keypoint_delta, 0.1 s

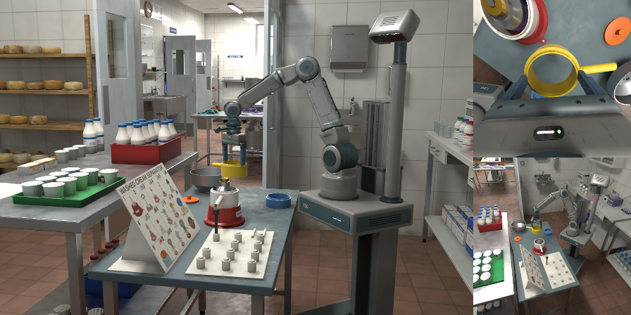R -12 381 1995, 1 100 0, -66 0 75, 103. Base. Camera 609, 0 18 98, 100 0 0

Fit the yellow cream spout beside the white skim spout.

R489471452460499482537499516 B500500500
